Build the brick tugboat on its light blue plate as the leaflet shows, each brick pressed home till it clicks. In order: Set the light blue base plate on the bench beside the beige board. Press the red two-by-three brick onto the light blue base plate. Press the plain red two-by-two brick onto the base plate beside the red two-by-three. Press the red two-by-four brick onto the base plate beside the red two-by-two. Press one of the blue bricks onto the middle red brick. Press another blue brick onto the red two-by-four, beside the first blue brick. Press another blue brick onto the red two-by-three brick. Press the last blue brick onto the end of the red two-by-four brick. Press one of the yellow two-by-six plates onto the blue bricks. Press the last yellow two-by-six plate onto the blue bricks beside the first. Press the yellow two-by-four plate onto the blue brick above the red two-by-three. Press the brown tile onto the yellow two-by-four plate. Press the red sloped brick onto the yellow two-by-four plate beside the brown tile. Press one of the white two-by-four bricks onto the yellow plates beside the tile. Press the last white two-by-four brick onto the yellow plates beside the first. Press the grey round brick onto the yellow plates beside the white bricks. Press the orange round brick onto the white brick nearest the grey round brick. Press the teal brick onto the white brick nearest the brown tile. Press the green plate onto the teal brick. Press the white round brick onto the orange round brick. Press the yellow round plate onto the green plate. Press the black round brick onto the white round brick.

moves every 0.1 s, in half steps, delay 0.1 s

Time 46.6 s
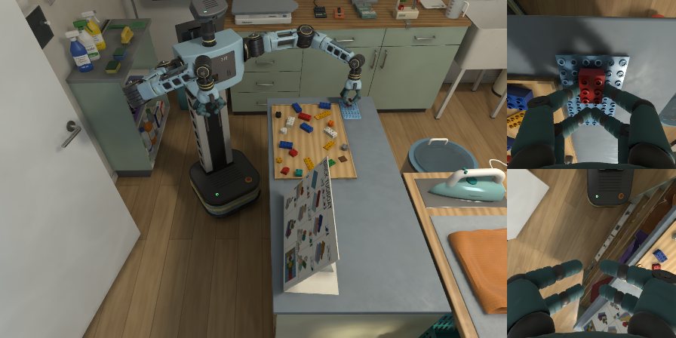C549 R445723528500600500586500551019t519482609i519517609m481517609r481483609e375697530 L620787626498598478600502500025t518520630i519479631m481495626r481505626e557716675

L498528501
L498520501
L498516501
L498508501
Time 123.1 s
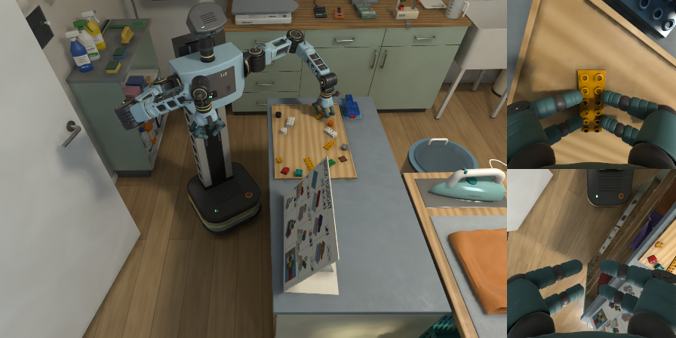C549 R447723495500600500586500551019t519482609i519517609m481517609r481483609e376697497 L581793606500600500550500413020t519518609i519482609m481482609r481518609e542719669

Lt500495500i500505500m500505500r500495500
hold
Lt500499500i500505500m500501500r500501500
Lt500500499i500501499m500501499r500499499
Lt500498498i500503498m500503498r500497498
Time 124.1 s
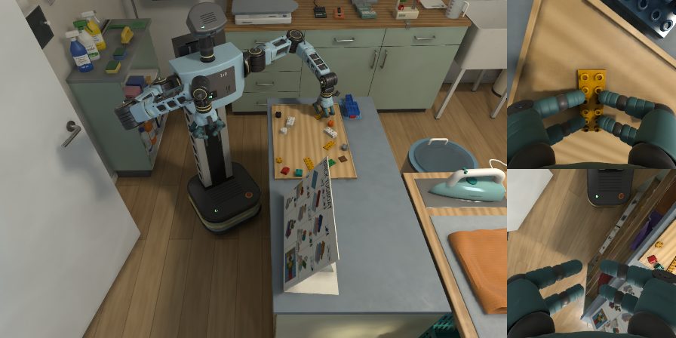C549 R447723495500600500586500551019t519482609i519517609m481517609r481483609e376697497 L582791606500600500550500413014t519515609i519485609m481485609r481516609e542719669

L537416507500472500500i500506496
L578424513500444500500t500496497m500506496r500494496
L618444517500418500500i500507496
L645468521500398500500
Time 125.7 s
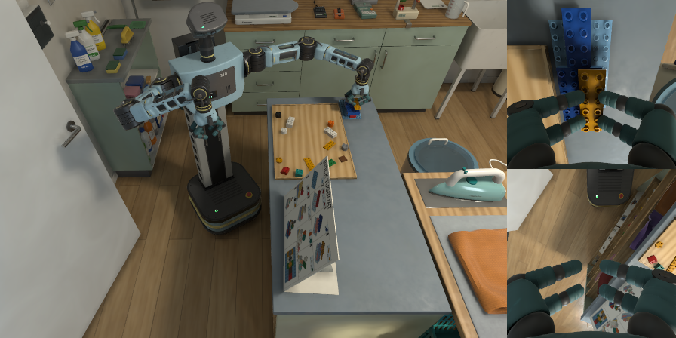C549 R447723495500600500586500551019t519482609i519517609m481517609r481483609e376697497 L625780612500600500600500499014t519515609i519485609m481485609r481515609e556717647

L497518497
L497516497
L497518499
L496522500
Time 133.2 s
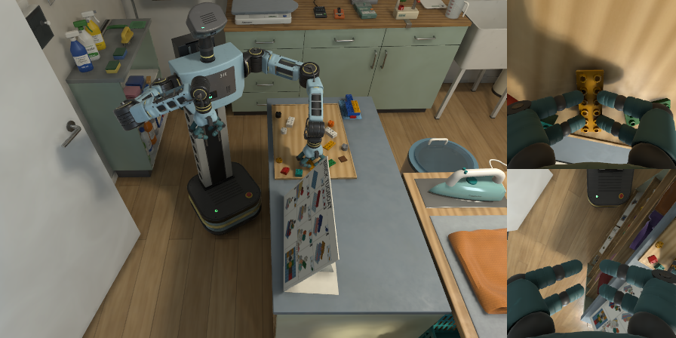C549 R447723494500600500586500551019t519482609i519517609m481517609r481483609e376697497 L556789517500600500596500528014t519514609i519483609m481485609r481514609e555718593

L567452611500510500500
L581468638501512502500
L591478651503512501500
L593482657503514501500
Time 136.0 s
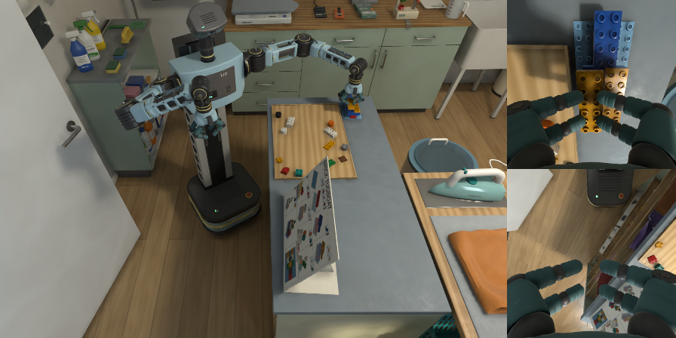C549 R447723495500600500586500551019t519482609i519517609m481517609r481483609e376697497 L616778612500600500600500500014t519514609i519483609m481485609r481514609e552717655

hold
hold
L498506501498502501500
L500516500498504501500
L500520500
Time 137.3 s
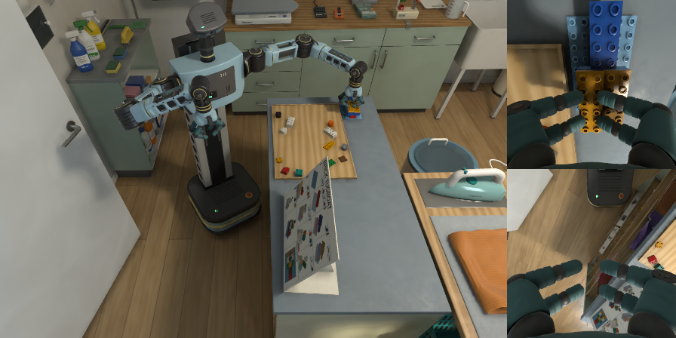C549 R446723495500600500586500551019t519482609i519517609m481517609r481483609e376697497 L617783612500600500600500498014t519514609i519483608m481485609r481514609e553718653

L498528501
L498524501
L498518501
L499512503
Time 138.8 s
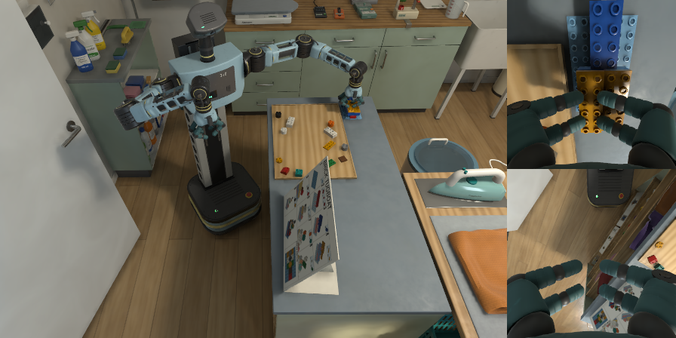C549 R447723495500600500586500551019t519482609i519517609m481517609r481483609e376697497 L617783612500600500600500498014t519514609i519483608m481485609r481514609e553718653

L498498501
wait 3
Lt500497498i500505498m500506497r500495497
Lt500499499i500501499m500502499r500499499
Lt500501500i500499500m500499500r500501500
Lt500503500i500497500m500497500r500503500
hold
hold
Lm500499500
L496496501i500502500
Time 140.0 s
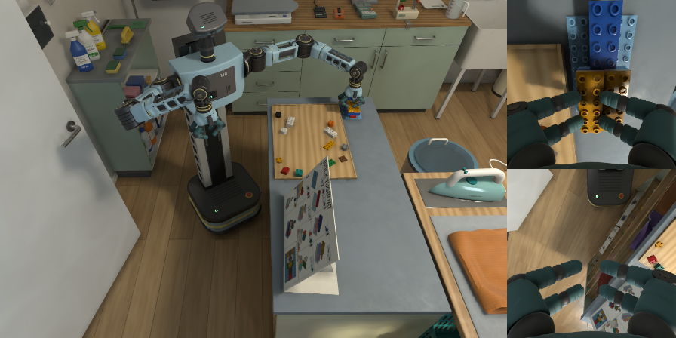C549 R447723495500600500586500551019t519482609i519517609m481517609r481483609e376697497 L617783612500600500600500498020t519517609i519480608m481482609r481517609e553718654

L498494501
L500494500t500501500r500501500
L502494499500498500500
L502494499i500500501
L503494501
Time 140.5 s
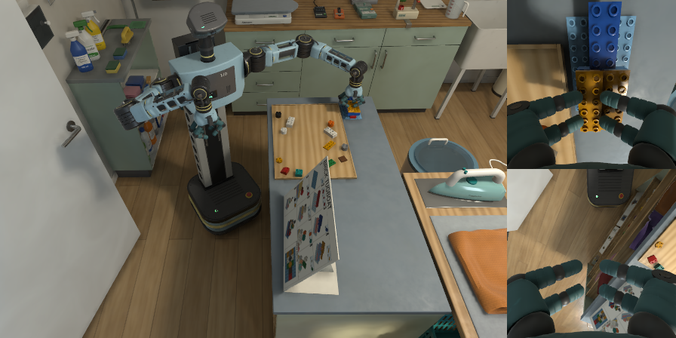C549 R447723495500600500586500551019t519482609i519517609m481517609r481483609e376697497 L617782612499600500600501498019t519518609i519482608m481482609r481518609e553718653

L501494502502498499500
hold
hold
hold
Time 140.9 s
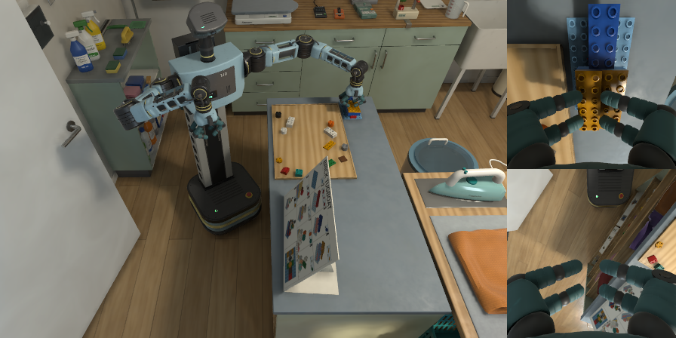C549 R447723495500600500586500551019t519482609i519517609m481517609r481483609e376697497 L618782612500600500600500499020t519518609i519482609m481482609r481518609e554717653

Lt500495500i500505500m500505500r500495500
hold
Li500505500m500505500r500495500
Lt500495500i500505500m500505500r500495500
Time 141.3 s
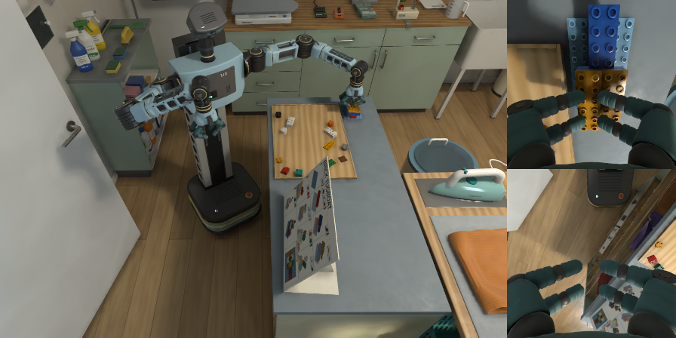C549 R447723495500600500586500551019t519482609i519517609m481517609r481483609e376697497 L618782612500600500600500499011t519513609i519486609m481486609r481514609e554717653

Lt500495500i500505500m500505500r500495500
Lt500495500i500505500m500505500r500495500
Lt500495500i500505500m500505500r500495500
Lt500495500i500505500m500505500r500495500
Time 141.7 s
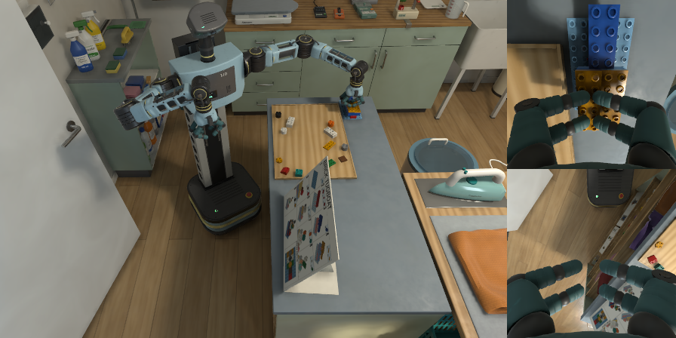C549 R447723495500600500586500551019t519482609i519517609m481517609r481483609e376697497 L618782612500600500600500499000t519508609i519492609m481492609r481508609e554717653

L496500501t500500499i500501499m500501499r500499499
L496504500t500498498i500504497m500504497r500496497
L496510500497500499500t500498499i500504498m500503498r500497498
L496518500t500497499i500505498m500504498r500496498
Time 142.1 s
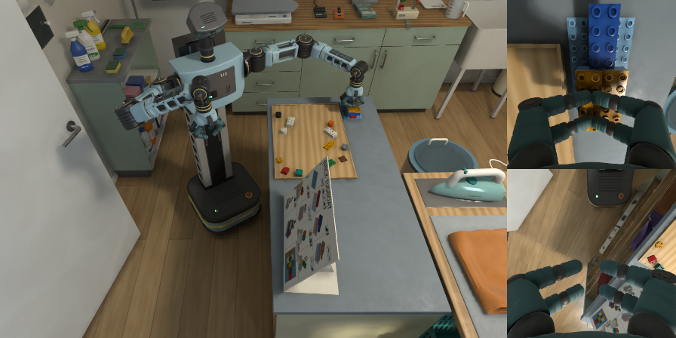C549 R447723495500600500586500551019t519482609i519517609m481517609r481483609e376697497 L618782612500600500600500499000t519506608i519493609m481493608r481506608e554718653

L496526501i500504498
L496536501t500497498i500506496m500506496r500495497
L496542501t500496499r500494497
L499540503t500497500r500495498
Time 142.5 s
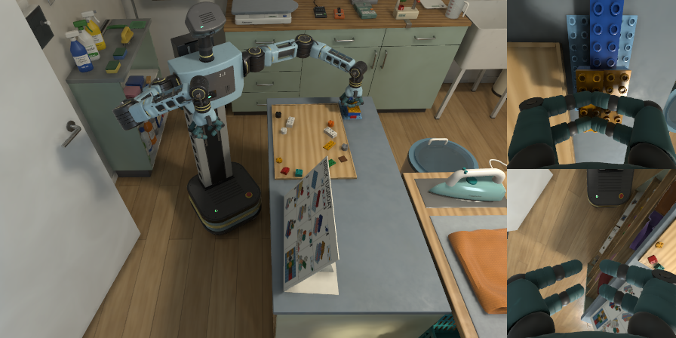C549 R446723495500600500586499551019t519482609i519517609m481517609r481483609e376697497 L617784611501600499600499499000t519505606i519495607m481495607r481505606e554718653

hold
L499520503
L499508503
L501496502
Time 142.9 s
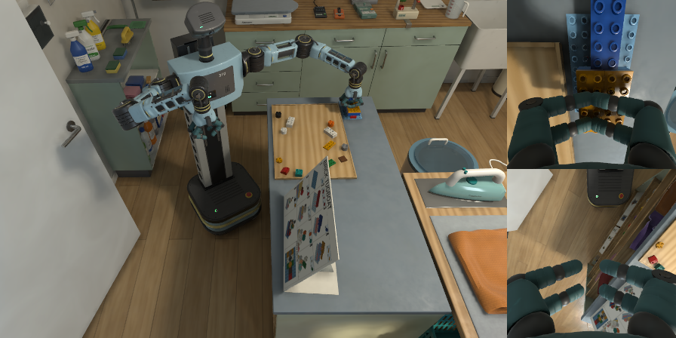C549 R446724495500600500586500551019t519482609i519517609m481517609r481483609e376698497 L617784611500600499600500499000t519505606i519495606m481495606r481505606e554718652

L501486502
L499486503
hold
hold
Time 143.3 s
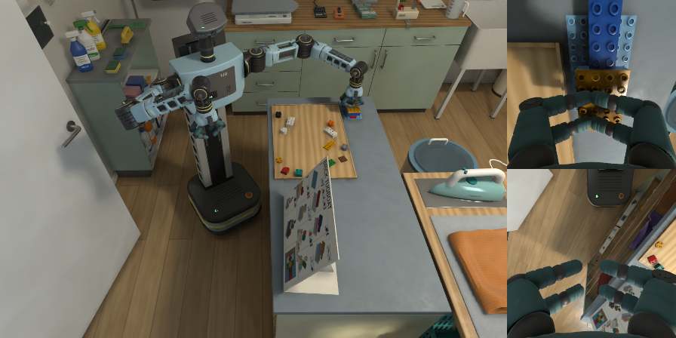C549 R447723495500600500586500551019t519482609i519517609m481517609r481483609e376697497 L618783612500600499600500499000t519505608i519494609m481494608r481506608e553718653

hold
hold
hold
L495482491500502500500
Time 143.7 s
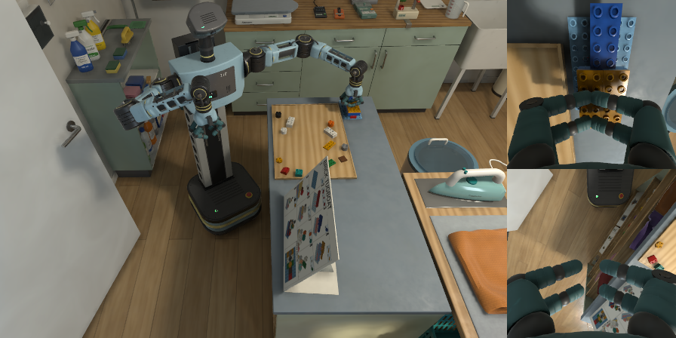C549 R447723495500600500586500551019t519482609i519517609m481517609r481483609e376697497 L617782612500600499600500499000t519505608i519494609m481494608r481506608e553717653

L485468478500508500500t500501499i500501498m500501498r500500499
L468468444500520500500t500508501i500493500m500493500r500507501
L448478409500532500500t500511501i500488501m500488501r500513502
L430494375503542501500t500511501r500511501
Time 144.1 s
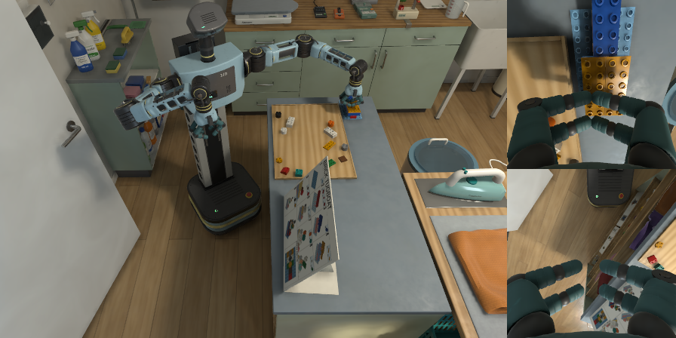C549 R447723495500600500586500551019t519482609i519517609m481517609r481483609e376697497 L615778607500600499600500493002t519509608i519491608m481491608r481509608e553717653

L418504356501550502500
L412510345500554500500t500503500i500497500
L409514342500556500500
L409514342498556501500
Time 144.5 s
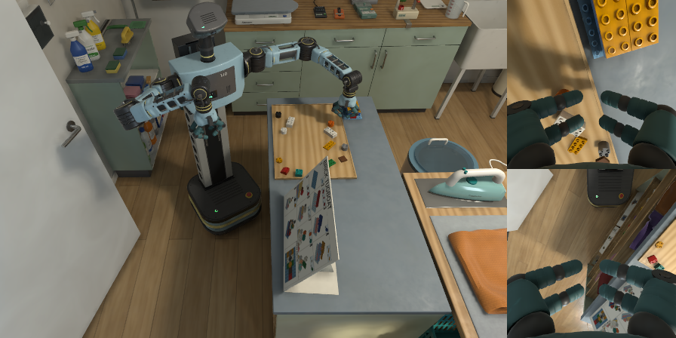C549 R447723495500600500586500551019t519482609i519517609m481517609r481483609e376697497 L600779580500600501593500463020t519518609i519482610m481482609r481518609e557718644

Re500500500 L410514344498554501500e526502400
L416516355498550501500
L426518370500546500500
L443524404500534500500
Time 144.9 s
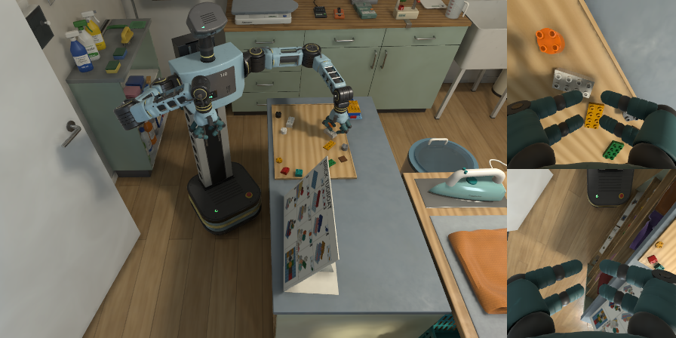C549 R447723495500600500586500551019t519482609i519517609m481517609r481483609e376697497 L587782557500600501578501438020t519518609i519482610m481482609r481518609e561719628

L461528438498522501500
L479522467498512501500
hold
hold
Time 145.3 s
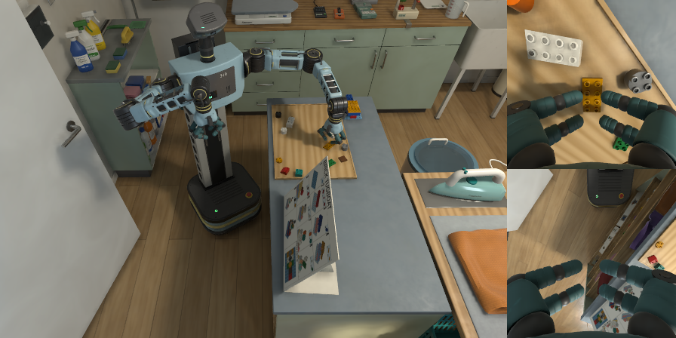C549 R447723495500600500586500551019t519482609i519517609m481517609r481483609e376697497 L582786548500600501572501430020t519518609i519482610m481482609r481518609e561720621

hold
L498500501
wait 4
L499498503
hold
hold
L496514501
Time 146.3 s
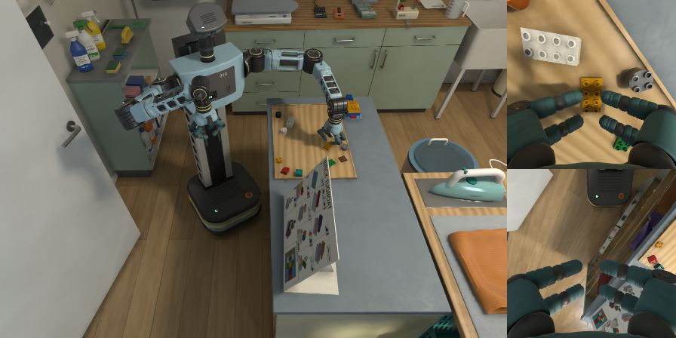C549 R447723495500600500586500551019t519482609i519517609m481517609r481483609e376697497 L582786548500600501572501430020t519518609i519482610m481482609r481518609e561720621

L496528501499500498500
L496536501
L498534501
L498524501
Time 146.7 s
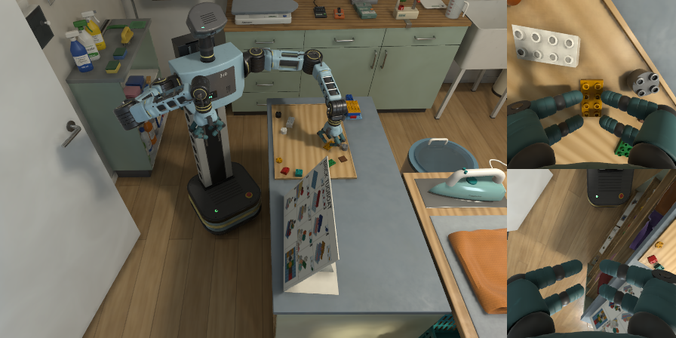C549 R447723495500600500586500551019t519482609i519517609m481517609r481483609e376697497 L582791548500600501571500430020t519518609i519482610m481482609r481518609e561721621

hold
hold
hold
hold
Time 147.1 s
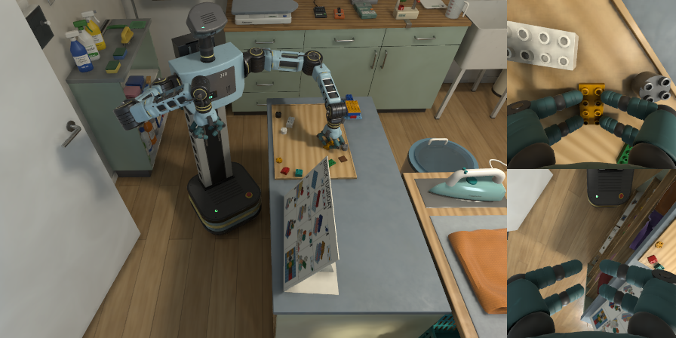C549 R447723495500600500586500551019t519482609i519517609m481517609r481483609e376697497 L582793548500600500572500430020t519518609i519482609m481482609r481518609e561722621

Lt500495500i500505500m500505500
hold
Lt500499499i500502499m500501499r500499500
Lt500497497i500505496m500505496r500495498
Lt500497498i500505496m500504497r500494498
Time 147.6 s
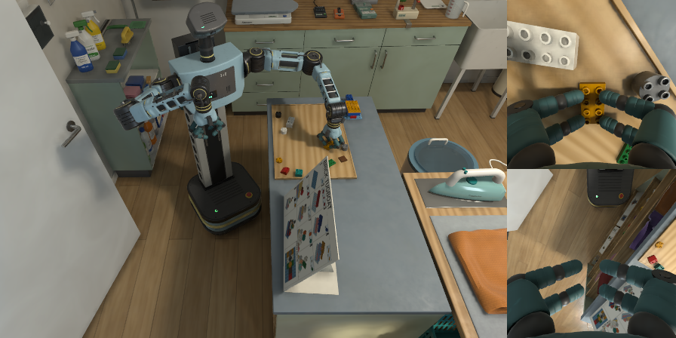C549 R447723495500600500586500551019t519482609i519517609m481517609r481483609e376697497 L582793548500600500571500430017t519516609i519483610m481484609r481518609e561722620

hold
L499488503t500498499
L499468503t500497499i500505498m500504498r500496498
L502440510498498501500i500504498
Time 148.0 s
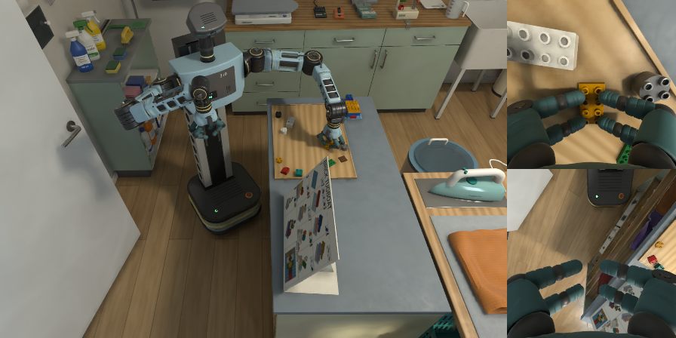C549 R447723495500600500586500551019t519482609i519517609m481517609r481483609e376697497 L582793548500600500572500430014t519516609i519485609m481485608r481516609e561722621

L508412527498494501500t500498499
L524410562500484500500
L543430606500472500500t500497498i500505497m500505497r500495497
L558458638500464500500
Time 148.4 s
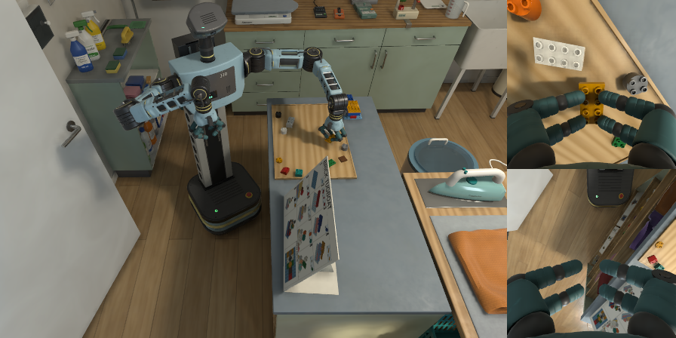C549 R447723495500600500586500551019t519482609i519517609m481517609r481483609e376697497 L584781552500600499574499432014t519515609i519485609m481485608r481516609e561719626

L568478658501460502500t500496497m500506496r500494496
L571490668501458502500
L572494669503456501500
L572494669502456499500
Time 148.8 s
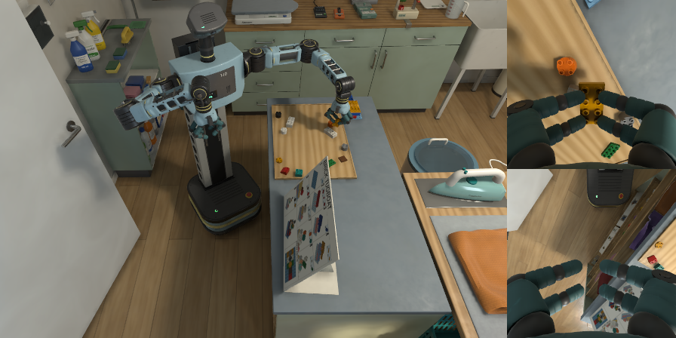C549 R447723495500600500586500551019t519482609i519517609m481517609r481483609e376697497 L596776578500600499588499452014t519515608i519485609m481485608r481515608e556717647

L571494668502456499500
L571494668502456499500
L570494670502456499500e472502545
L567496663502458499500e479504534
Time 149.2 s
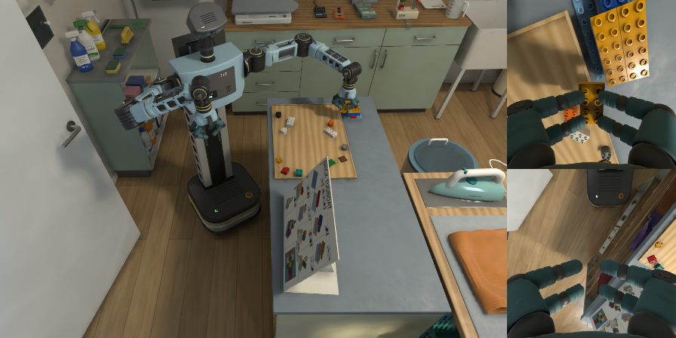C549 R447723495500600500586500551019t519482609i519517609m481517609r481483609e376697497 L608776605500600499597500475014t519515608i519485609m481485608r481515608e551716658

L562500650502460499500e488504520
Re501500497 L550508622502468499500e495504508
L536518587502478499500
L520520552501486497500
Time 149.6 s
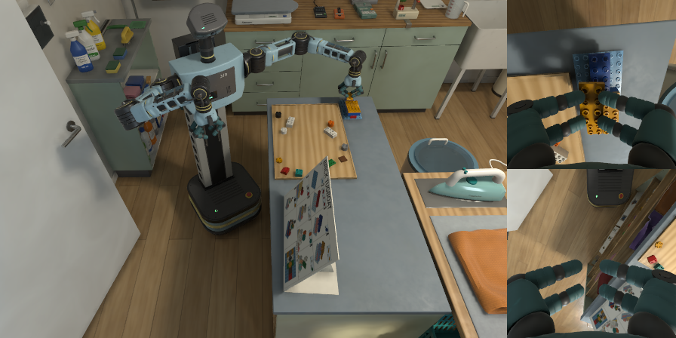C549 R447723495500600500586500551019t519482609i519517609m481517609r481483609e376698497 L619776628499600499600501495014t519515608i519485609m481485608r481515608e549717660

hold
L502506510
Lt500498499i500504498m500504497r500496498
hold
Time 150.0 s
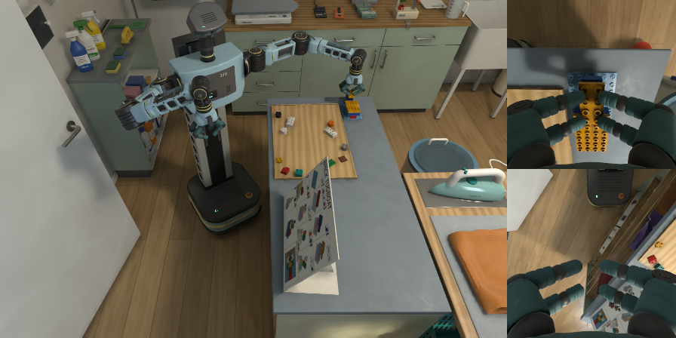C549 R447723495500600500586500551019t519482609i519517609m481517609r481483609e376698497 L621779633500600499600500500014t519515608i519485609m481485608r481515608e549717660

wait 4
L496496500
hold
hold
hold
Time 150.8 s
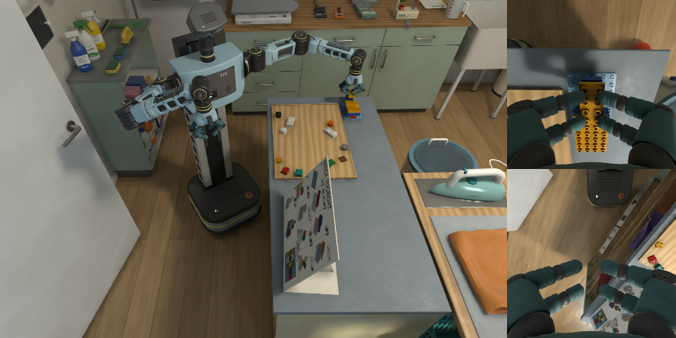C549 R447723495500600500586500551019t519482609i519517609m481517609r481483609e376698497 L621779632500600500600500500014t519515609i519485609m481485608r481515608e549717660

L499506498503500501500
L499514496
L499518496504502500500
L497518497
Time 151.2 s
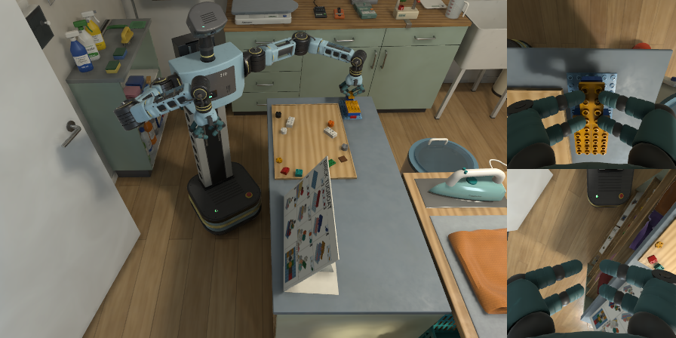C549 R447723495500600500586500551019t519482609i519517609m481517609r481483609e376698497 L621780632500600501600500500014t519515609i519485609m481485608r481515608e550717659

L497512497
L497508497500500500500
L497504497
L497504499
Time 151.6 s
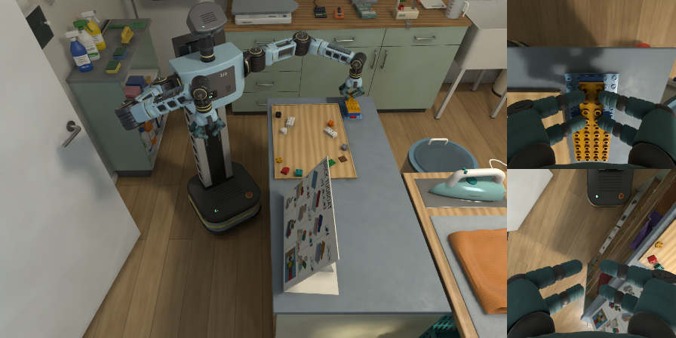C549 R447723495500600500586500551019t519482609i519517609m481517609r481483609e376698497 L621783631500600502600500499014t519515609i519485609m481485608r481515608e550718659

L497510499
L498518501
L498526501t500497498m500505497r500495497
L498532501i500504498r500494496
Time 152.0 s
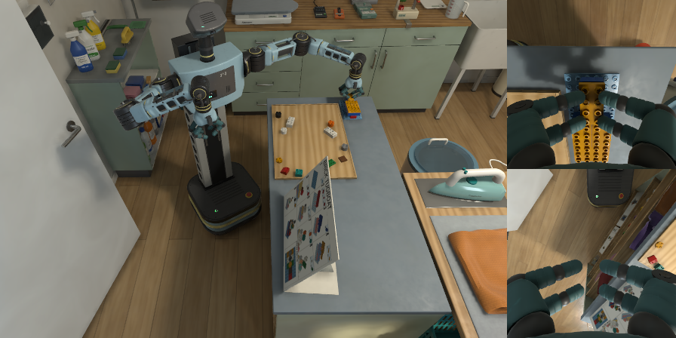C549 R446723495500600500586500551019t519482609i519517609m481517609r481483609e376698497 L621783631500600501600500499014t519516608i519485608m481486607r481516608e550717658

L498532501t500496498m500505497
L498524501i500506497m500505498r500494498
L498516501
L500510500
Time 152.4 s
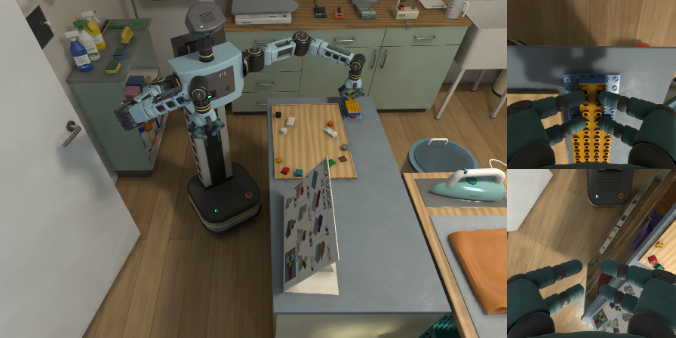C549 R446723495500600500586500551019t519482609i519517609m481517609r481483609e376698497 L621784631501600501600499499015t519516607i519485607m481486607r481516607e551717658

L500502500
L498498501
L498498501
hold
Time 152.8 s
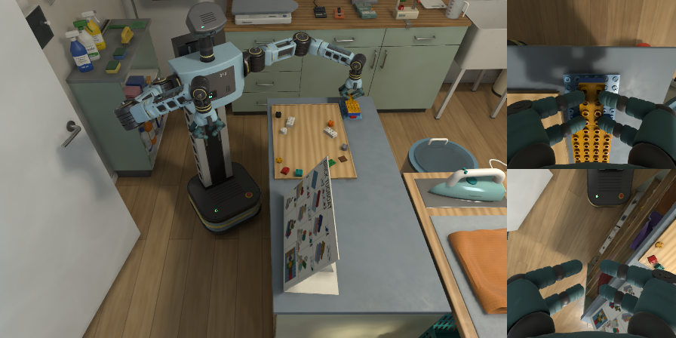C549 R447723495500600500586500551019t519482609i519517609m481517609r481483609e376698497 L621784631500600501600500499015t519515608i519485608m481485608r481515608e550718658

Lm500506497
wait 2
Lt500498499i500503498m500503498r500497498
Lt500500499i500499500m500499500r500500499
Lt500502500i500498500m500498500r500502500
Lt500505500i500495500m500495500r500505500
Lt500508501i500492501m500492501r500508501
Li500493501m500491501r500509501
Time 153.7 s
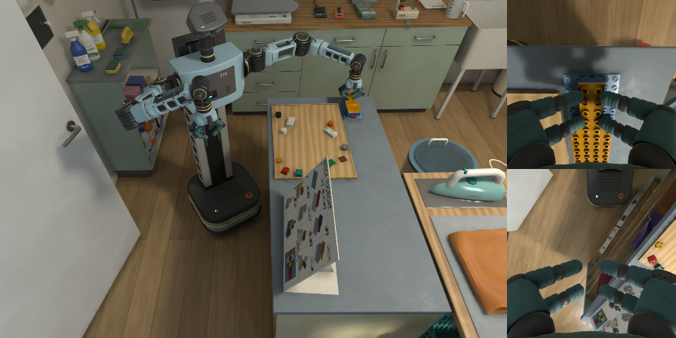C549 R447723495500600500586500551019t519482609i519517609m481517609r481483609e376698497 L621784631500600502600500499023t519520608i519481608m481482608r481519608e550717658

hold
Lm500497501r500502501
L497486497
L495468491500502500500m500501500
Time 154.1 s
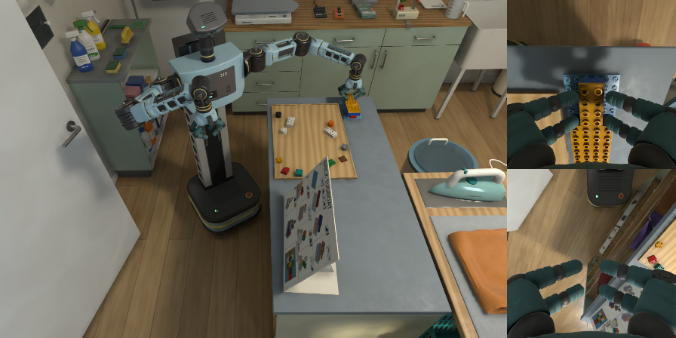C549 R447723495500600500586500551019t519482609i519517609m481517609r481483609e376698497 L621784631500600502600500499031t519523608i519477609m481476609r481524609e550717659

L487456466499510498500
L476458428500522500500
L467470386500536500500
L457486356500544500500
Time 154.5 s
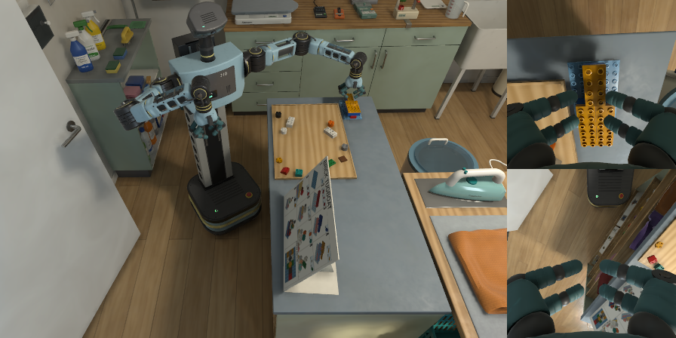C549 R447723495500600500586500551019t519482609i519517609m481517609r481483609e376698497 L618778622500600502599500489031t519523609i519476609m481476609r481524609e551717658

L452500338500550500500
L449506331498552501500
L449508329498554501500
L446508328498554501500
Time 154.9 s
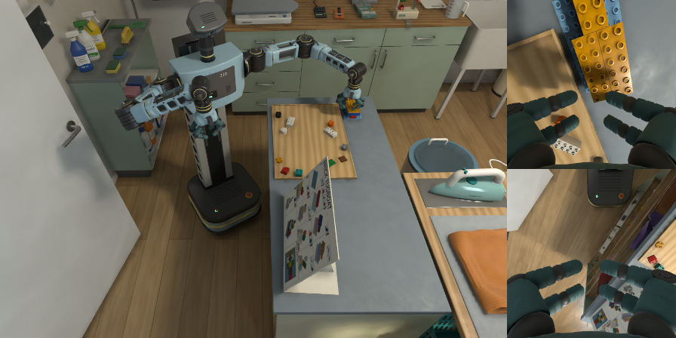C549 R447723495500600500586500551019t519482609i519517609m481517609r481483609e376698497 L612778599501600502594500465031t519523609i519476609m481477609r481524609e554717651

L446508328498554501500
L447508330498554501500
L449508329498554501500e523502377
L449508331498554501500e514498370
